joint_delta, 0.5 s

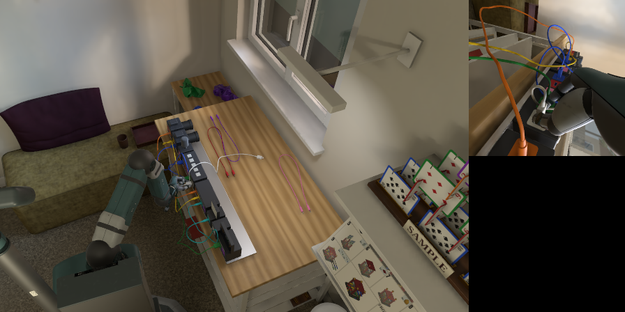R joints 38 58 114 -57 -69, 508 -389 840, 14 -83 -53, 99 17 -1, 3, tips 18 36 124, 15 63 125, 7 44 63. Torso joints 679. Base. Camera -624 -194 2351, 62 -24 -75, -32 -95 4

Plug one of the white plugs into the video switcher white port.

R511505484504502497t502536481i508462479m500500500 B500500500
